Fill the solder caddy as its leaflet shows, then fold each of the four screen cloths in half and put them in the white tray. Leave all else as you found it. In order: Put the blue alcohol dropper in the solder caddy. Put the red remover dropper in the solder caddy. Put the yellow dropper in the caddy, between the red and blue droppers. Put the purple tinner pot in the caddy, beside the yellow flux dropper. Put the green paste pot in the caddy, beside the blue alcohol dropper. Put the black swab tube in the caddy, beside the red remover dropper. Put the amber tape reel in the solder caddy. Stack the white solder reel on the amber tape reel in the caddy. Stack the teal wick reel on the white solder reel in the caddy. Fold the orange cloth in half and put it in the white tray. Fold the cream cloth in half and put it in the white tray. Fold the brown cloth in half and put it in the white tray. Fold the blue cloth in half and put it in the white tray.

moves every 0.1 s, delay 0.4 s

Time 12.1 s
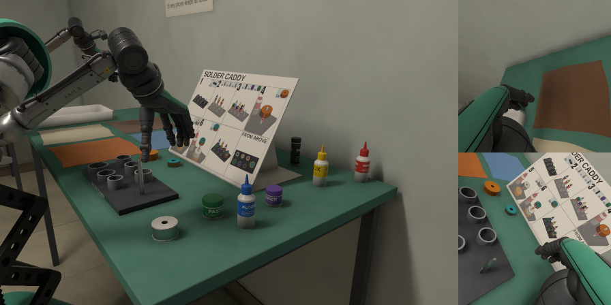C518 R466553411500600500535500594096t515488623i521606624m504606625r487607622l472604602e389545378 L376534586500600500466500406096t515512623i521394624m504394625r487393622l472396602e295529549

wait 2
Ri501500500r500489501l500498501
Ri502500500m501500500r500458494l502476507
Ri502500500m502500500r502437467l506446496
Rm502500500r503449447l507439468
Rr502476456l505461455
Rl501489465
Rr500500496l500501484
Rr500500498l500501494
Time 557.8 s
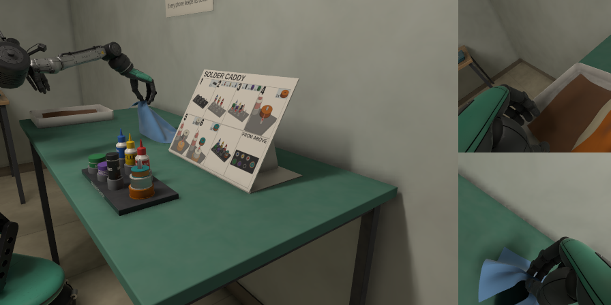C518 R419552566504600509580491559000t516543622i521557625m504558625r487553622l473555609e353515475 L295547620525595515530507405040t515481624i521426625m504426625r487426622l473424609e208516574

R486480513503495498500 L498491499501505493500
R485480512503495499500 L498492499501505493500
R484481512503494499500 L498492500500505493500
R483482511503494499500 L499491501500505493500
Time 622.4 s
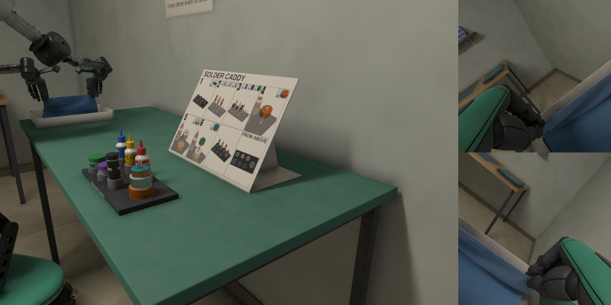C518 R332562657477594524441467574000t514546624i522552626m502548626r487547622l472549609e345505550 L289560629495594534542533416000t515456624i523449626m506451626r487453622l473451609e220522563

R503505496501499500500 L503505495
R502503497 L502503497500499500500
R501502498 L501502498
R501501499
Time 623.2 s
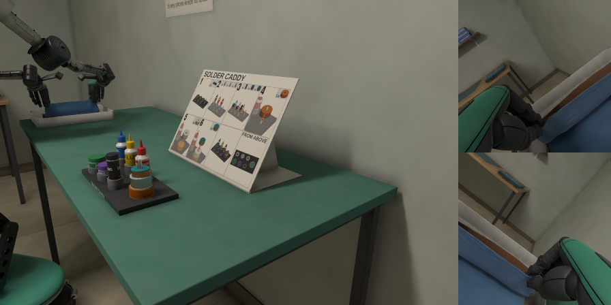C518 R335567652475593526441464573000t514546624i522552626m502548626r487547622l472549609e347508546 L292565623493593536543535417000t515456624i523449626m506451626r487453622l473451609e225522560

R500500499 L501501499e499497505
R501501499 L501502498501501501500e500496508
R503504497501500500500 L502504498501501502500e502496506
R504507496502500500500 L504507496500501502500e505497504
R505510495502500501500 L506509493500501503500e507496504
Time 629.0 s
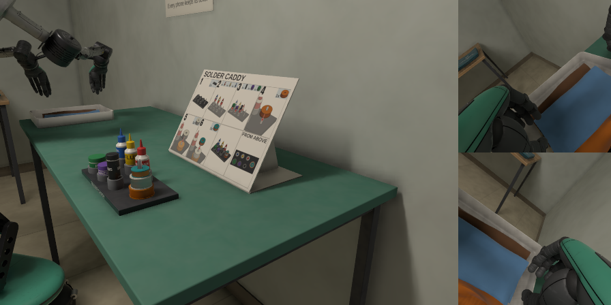C518 R344553641493600506443491582026t515526624i521567625m504568625r487568622l473570609e360504537 L299551615512598514538509408027t515474624i521432625m504433625r487432622l472430609e218510580

R501495492502506501500t500482500i500517500m500517500r500515500l500514499 L487494504502503501500t500518500i500483500m500483500r500485500l501487499
R500492490502507502500t500482500i500516500m500517500r500518500l500512497 L486492505502504501500t500518500i500483500m500482500r500483500l501488497
R500492489502507502500t501484500i500514500m500518500r500520499l500512495 L483492506502504501500t500515500i500486500m500482500r500480499l500490496
R500492489502508502500t501486499i500510500m500514500r500513499l500512494 L482492506503505501500t500514499i500490500m500486500r500483499l500491496
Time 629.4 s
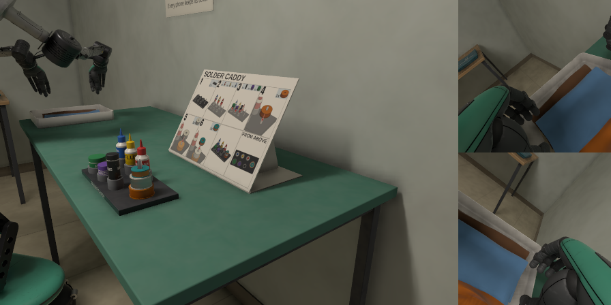C518 R345552640492599507446490584048t515516624i521578625m504579625r487578622l472581609e361504536 L297550616512598514536509407048t515484624i521421625m504422625r487422622l472419609e216509581

R500492488502508502500i500506499r500508499 L481491506503505501500i500494499l499492496
R500491488502508502500t500496499i500505499r500505500 L481491506502505501500i500496499l499493496
R500491488502508502500l500501500 L482491506502504501500l499494497e479492505
R500491489502508502500l500501500 L482491506503504501500e479491505
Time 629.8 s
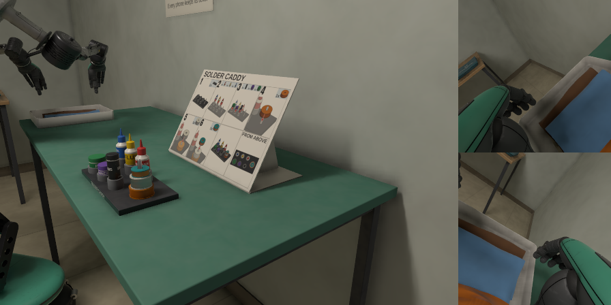C518 R345549636491599511456486589096t515491624i521601626m504603626r488602622l472600604e365506527 L290547619511598518529514405096t515508624i521398625m504397626r488397622l473402606e207508583

R501491489502508502500 L482491507503505501500
R500491489502508502500 L482491507502505501500
R500492488502508501500 L482491506502505502500
R500492488503508501500 L482491506503505502500
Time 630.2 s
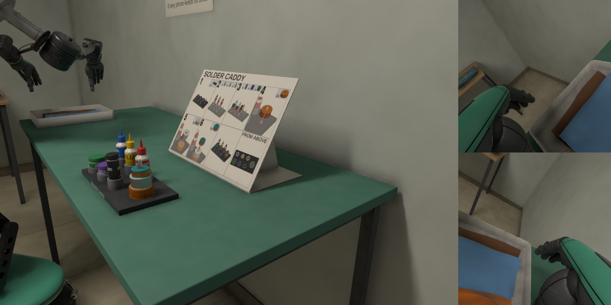C518 R345545631490598516468482593096t515488623i521606624m504606626r487607622l472604602e368506518 L282543622511597521523518404096t515512623i522395624m504394626r487393621l472396603e197505585

R501491489503508502500e505497483 L481491506503504501500
R500491489502508502500 L482491507502504501500
R500491489502508502500 L482492507502505501500
R500492488502508502500 L482492507503505501500
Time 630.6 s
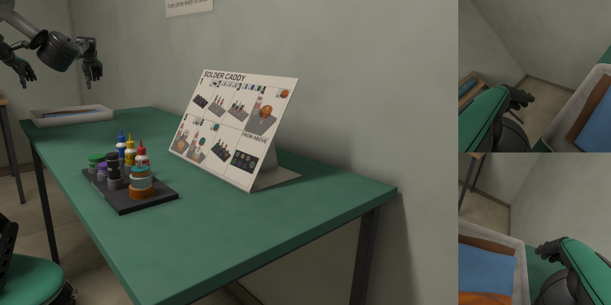C518 R345541627491598520478478595096t515488623i521606624m504606626r487607622l472604602e369506513 L275539624510597523516521404096t515512623i522395624m504394626r487393621l472396602e190502585

R500492488502508502500 L481491506503505501500
R500491489502508502500 L482491506502504501500e478486496
R500491490502508501500 L483492506502504501500e480485496
R501492490502507501500 L484492506502504501500
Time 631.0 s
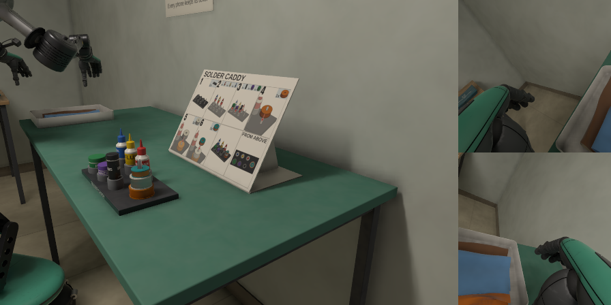C518 R345537621491596526492474596096t515488623i521606624m504606626r487607622l472604602e371506504 L266535628511596526508526404096t515512623i522395624m504394626r487393621l472395602e178497583

R501494491502506501500 L486493505502504501500
R500495493501505501500 L489495503502503501500
R500496496501503501500 L493497502
R500498498500502500500 L496498502
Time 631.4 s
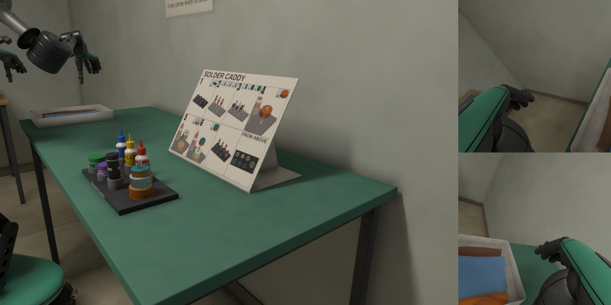C518 R345533617492595530504470595096t515488623i521606624m504606626r487607622l472604602e369507498 L259532630511595529501529404096t515512623i522395624m504394626r487393621l472395602e169491581

R500499499500501500500 L498499501500501500500
hold
L500500500
hold
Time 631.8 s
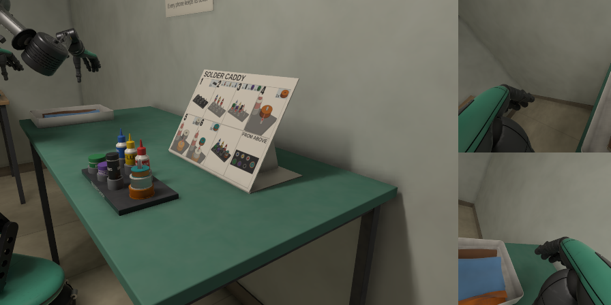C518 R345532615492594532509469595096t515488623i521606624m504606626r487607622l472604602e368508496 L256530631511595530498531405096t515512623i522395624m504394626r487393621l472395602e165489580

hold
hold
hold
hold
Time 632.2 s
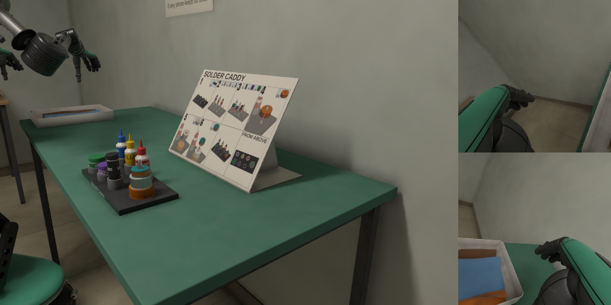C518 R345532615492594532510469595096t515488623i521606624m504606626r487607622l472604602e368508496 L255530632511595530497531405096t515512623i522395624m504394626r487393621l472395602e165489579

hold
hold
hold
hold
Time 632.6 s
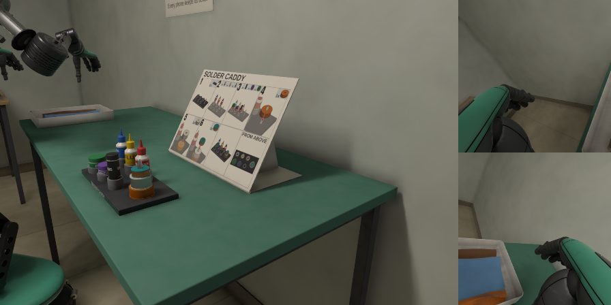C518 R345532615492595532510469595096t515488623i521606624m504606626r487607622l472604602e368508496 L255530632511595530497531405096t515512623i522395624m504394626r487393621l472395602e165489579

hold
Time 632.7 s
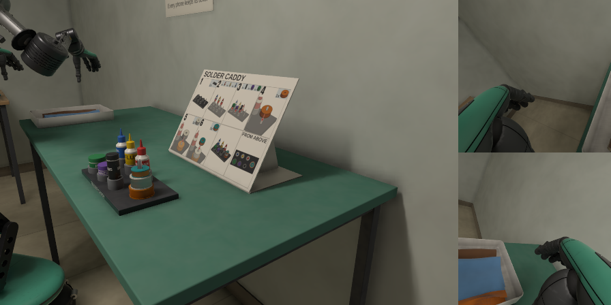C518 R345532615492595532510469595096t515488623i521606624m504606626r487607622l472604602e368508496 L255530632511595530497531405096t515512623i522395624m504394626r487393621l472395602e165489579

hold
hold
hold
hold
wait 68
done
